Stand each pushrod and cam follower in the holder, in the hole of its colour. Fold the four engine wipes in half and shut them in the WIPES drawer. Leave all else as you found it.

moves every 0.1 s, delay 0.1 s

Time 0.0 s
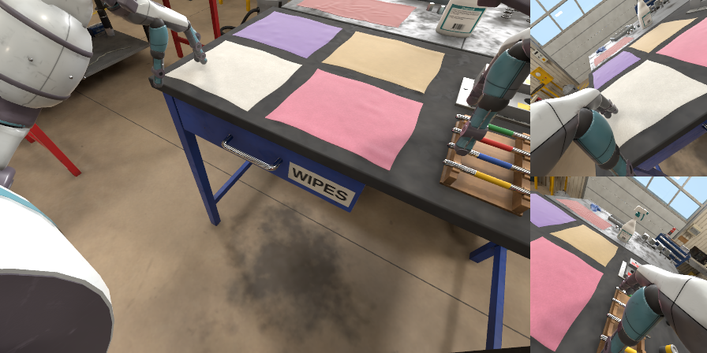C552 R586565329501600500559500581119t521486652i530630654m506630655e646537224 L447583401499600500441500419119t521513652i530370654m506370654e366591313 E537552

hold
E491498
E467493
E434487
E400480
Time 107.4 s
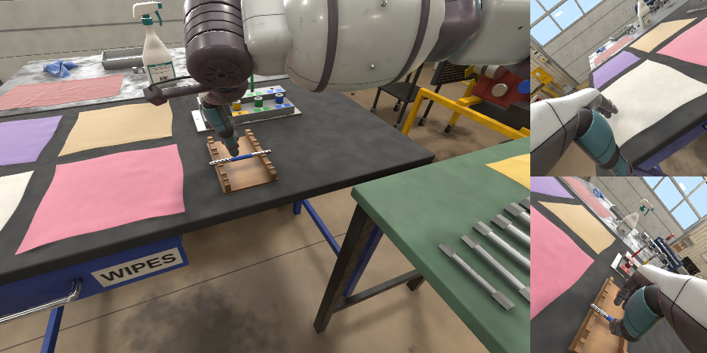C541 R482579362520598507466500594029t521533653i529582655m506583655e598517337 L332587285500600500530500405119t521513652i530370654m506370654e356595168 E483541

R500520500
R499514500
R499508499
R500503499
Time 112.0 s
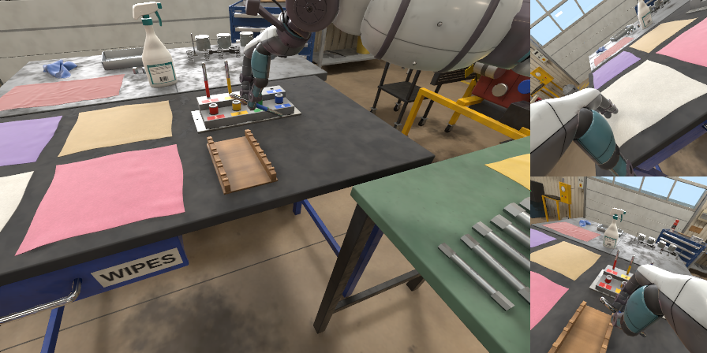C541 R494562390473596490465500594004t522545652i530569654m506570654e623526326 L332587285500600500530500405119t521513652i530370654m506370654e356596168 E483541

R516487532494501516500
R515487532495501516500e510511494
R515488532495500516500e508510495
R515490533495500516500
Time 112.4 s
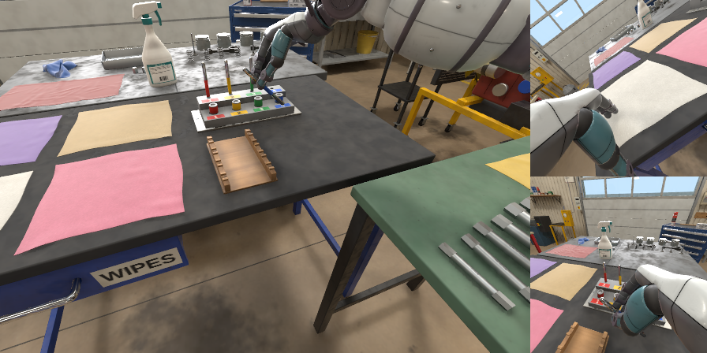C541 R499556403451585481465500594004t522545652i530569654m506570654e628531323 L332586285500600500530500405119t521513652i530370654m506370654e356595167 E483541

R512492534495501516500
R510496534495501516500
R508497535495500516500
R508498536494500516500
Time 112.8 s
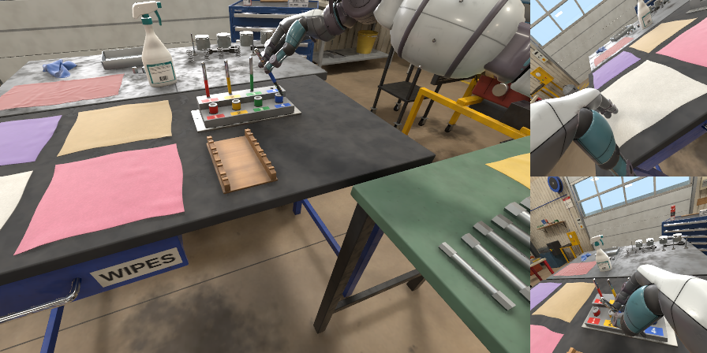C541 R503552418433570475465500594004t522545652i530569654m506570654e627538324 L332586285500600500530500405119t521513652i530370654m506370654e356595168 E483541

R508499535494500516500e484519509
R508499535495501516500
R507498534495501516500
R507499534494501516500
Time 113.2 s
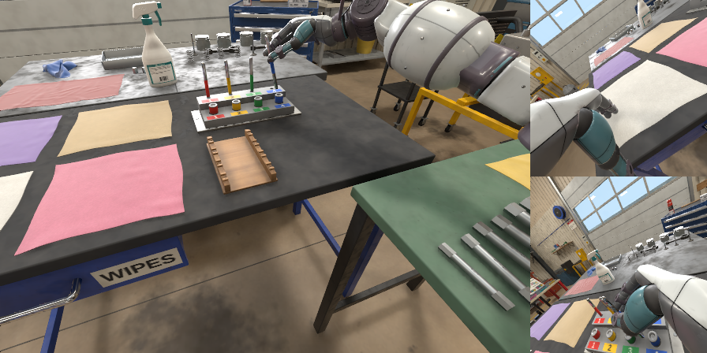C541 R506550433418549470465500594004t522545652i530569654m506570654e620547329 L332587285500600500530500405119t521513652i530370654m506370654e356596168 E483541

R506499533495501515500
R505500530496500513500
R503503524496500511500
R501508518497501508500m500494498
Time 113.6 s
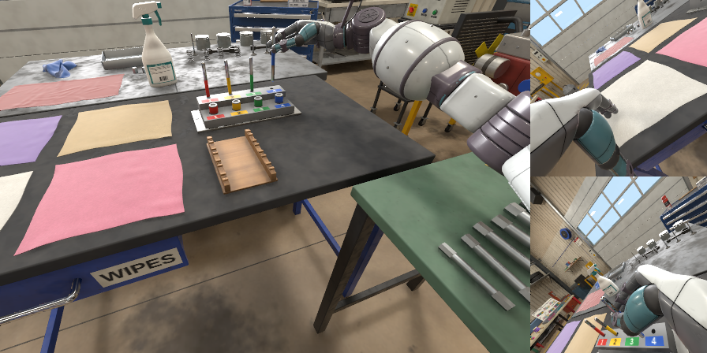C541 R508549448410527466465500594004t522545652i530569654m506570654e604556335 L332587285500600500530500405119t521513652i530370654m506370654e356595167 E483541

R499511512e486505505
R497513508500500501500e488502504
R497510504e492502502
R498507502e497502501
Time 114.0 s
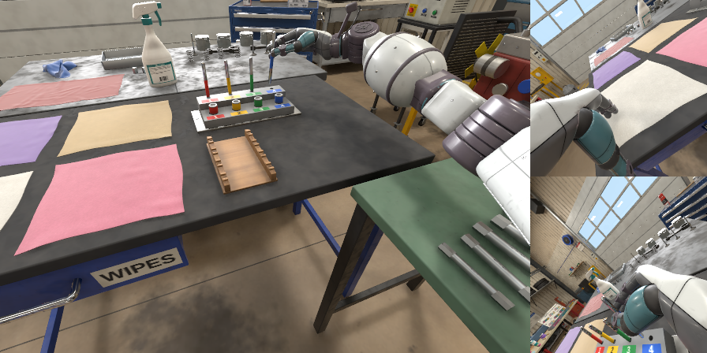C541 R507554452409523466465499594004t522545652i530569654m506570654e599558337 L332587285500600500530500405119t521513652i530370654m506370654e356596168 E483541

R500503501
hold
hold
hold
R500500500500500499500
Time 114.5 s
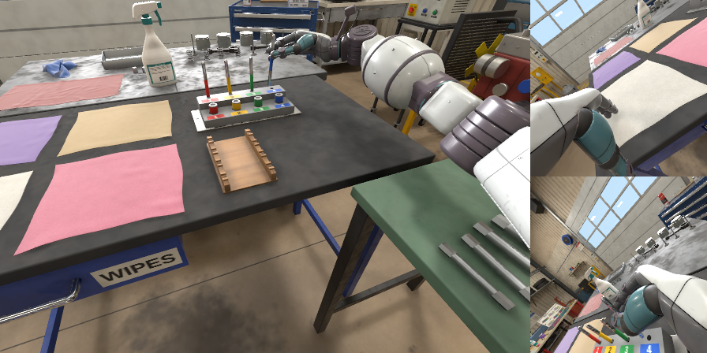C541 R507555452409523466465499594004t522545652i530569654m506570654e598558337 L332586285500600500530500405119t521513652i530370654m506370654e356595168 E483541

R500500500501500498500
R500500500502500496500
R500501500502500494500
R500500501502500495500
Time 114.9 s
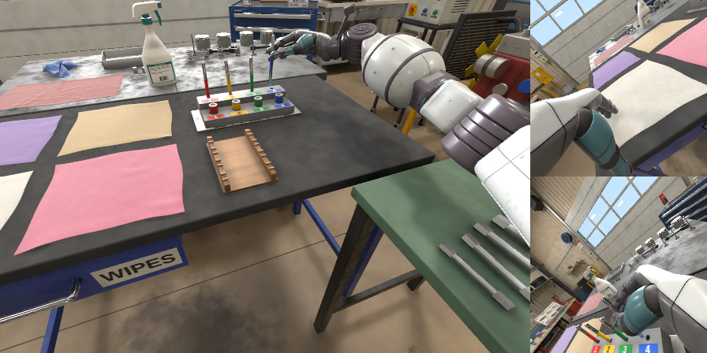C541 R507555452410527467465499594004t522545652i530569654m506570654e598557337 L332586285500600500530500405119t521513652i530370654m506370654e356595167 E483541

hold
R500501500501500499500
hold
hold
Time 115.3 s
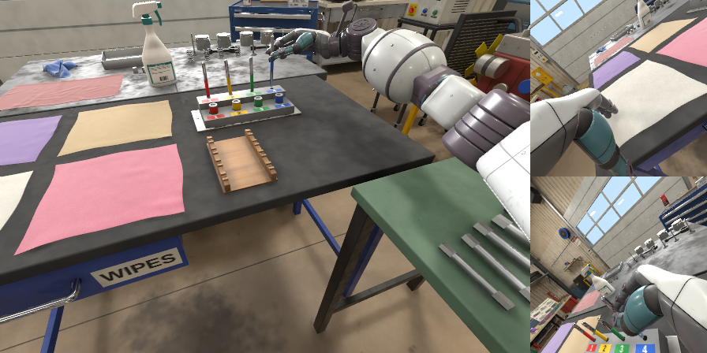C541 R507556452411532467465499594004t522545652i530569654m506570654e598556338 L332586285500600500530500405119t521513652i530370654m506370654e356595168 E483541

hold
R501501500
R501503500
R500505500
R500505500
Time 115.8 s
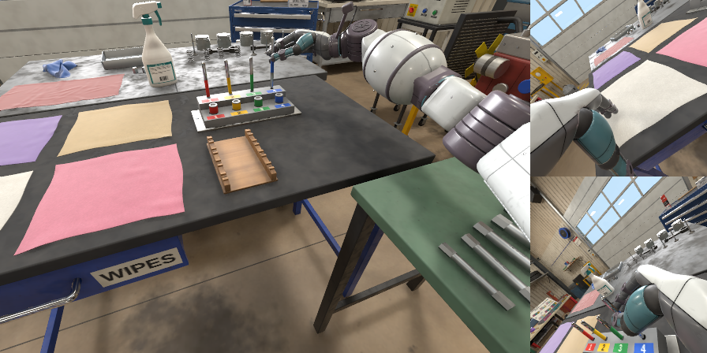C541 R508557452411532467465498594004t522545652i530569654m506570654e598556338 L332586285500600500530500405119t521513652i530370654m506370654e356595168 E483541

R500505500
R500505500
R500505500
R500505500
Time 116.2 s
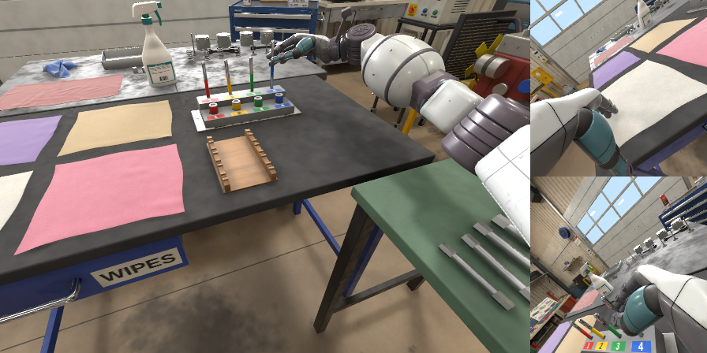C541 R508559452411532467465498594004t522545652i530569654m506570654e598557338 L332586285500600500530500405119t521513652i530370654m506370654e356595168 E483541

R500505500
R500505500
R500505500
R499506500
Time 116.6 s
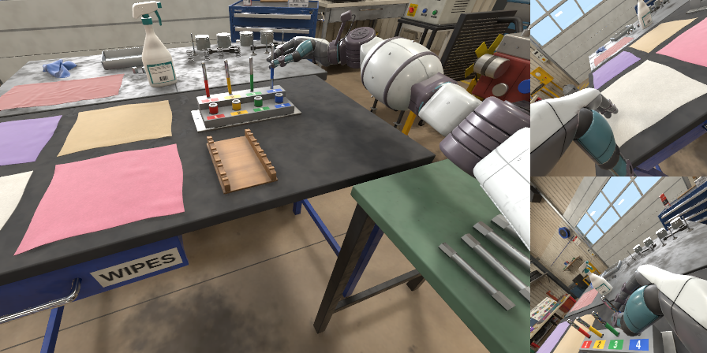C541 R508561452411532467465498594004t522545652i530569654m506570654e598558337 L332586285500600500530500405119t521513652i530370654m506370654e356595168 E483541

R499506500
R500505500
R500505500
R500505499
